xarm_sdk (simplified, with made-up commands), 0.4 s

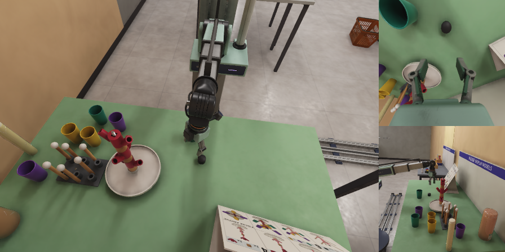R 761 -34 178, 3 -7 -100, 68 73 -3, 65. Base. Camera 1118 -15 815, -57 -6 -82, -13 99 2
arm.set_servo_cartesian([761.4, -34.3, 178.0, -178.4, 4.0, 136.9])
arm.set_gripper_position(574)
base.move(0.0, 0.0, 0.0)

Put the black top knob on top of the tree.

arm.set_servo_cartesian([739.5, 5.4, 92.2, -180.0, 0.4, 149.4])
base.move(0.0, 0.1, 0.0)
